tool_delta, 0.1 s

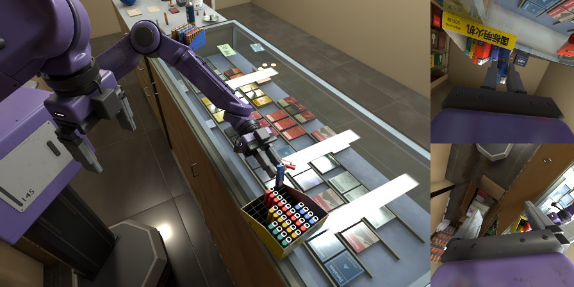R -203 310 294, 0 100 0, 33 0 94, 94. L 138 539 390, 46 28 -84, 86 12 50, 23. Camera 610, -4 74 68, 100 5 0

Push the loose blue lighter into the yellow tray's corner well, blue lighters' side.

R500500500 L502499504497509504477
